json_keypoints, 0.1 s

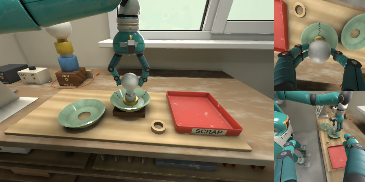R 373 -176 335, 1 87 -50, 100 -2 -1, 126, tips 0 -75 146, 12 74 147, -12 74 147. L 533 94 123, 1 0 -100, -25 97 0, 53, tips 0 36 145, 12 -34 146, -12 -33 146. Base. Head 9 29. Camera 196 15 277, 86 14 -49, 16 -99 0
{"right": {"points": [371.3, -279.9, 395.3, 299.7, -174.5, 336.1, 445.8, -177.5, 334.4], "thumb": [0.0, -74.9, 145.6], "index": [11.5, 73.6, 146.7], "middle": [-11.5, 73.6, 146.7]}, "left": {"points": [532.2, 93.8, 242.9, 524.1, 129.5, 123.0, 541.9, 59.1, 122.8], "thumb": [0.0, 36.3, 145.4], "index": [11.5, -33.6, 146.3], "middle": [-11.5, -33.3, 146.3]}, "base": [0.0, 0.0, 0.000], "head": [0.165, 0.510]}

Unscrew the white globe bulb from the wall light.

{"right": {"points": [380.6, -261.8, 386.4, 317.7, -156.8, 317.5, 461.4, -180.1, 305.5]}, "left": {"points": [532.1, 94.4, 241.9, 524.8, 132.1, 122.0, 541.0, 57.6, 121.8], "thumb": [0.0, 38.8, 145.3], "index": [11.5, -36.6, 146.3], "middle": [-11.5, -36.3, 146.3]}, "base": [-0.1, 0.0, 0.000], "head": [0.167, 0.509]}
